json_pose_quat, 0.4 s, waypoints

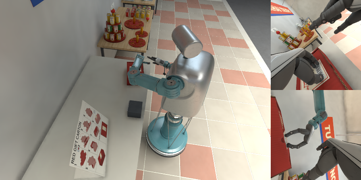R 411 -272 939, 90 -25 -34, 42 45 78, 65, tips 15 -7 124, 15 101 125, 7 43 74. L 487 -173 877, 0 -1 -100, -53 85 -1, 32, tips 14 -23 124, 22 -70 125, 4 -70 125. Base. Camera -24 931 1912, 29 -60 -75, -88 -48 4
{"right": {"position": [0.411, -0.272, 0.939], "rotation": [0.537, 0.483, 0.662, 0.199], "gripper": 0.065, "thumb": [0.015, -0.007, 0.124], "index": [0.015, 0.101, 0.125], "middle": [0.007, 0.043, 0.074]}, "left": {"position": [0.487, -0.173, 0.877], "rotation": [0.001, -0.275, 0.961, -0.003], "gripper": 0.032, "thumb": [0.014, -0.023, 0.124], "index": [0.022, -0.070, 0.125], "middle": [0.004, -0.070, 0.125]}, "base": [0.000, 0.000, 0.000]}

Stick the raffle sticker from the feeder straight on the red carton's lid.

{"right": {"position": [0.410, -0.272, 0.940], "gripper": 0.064, "index": [0.015, 0.101, 0.126], "middle": [0.007, 0.043, 0.073]}, "left": {"position": [0.486, -0.172, 0.870], "rotation": [-0.001, -0.276, 0.961, 0.000], "gripper": 0.030, "thumb": [0.017, -0.025, 0.125], "index": [0.021, -0.070, 0.126], "middle": [0.004, -0.070, 0.126]}}
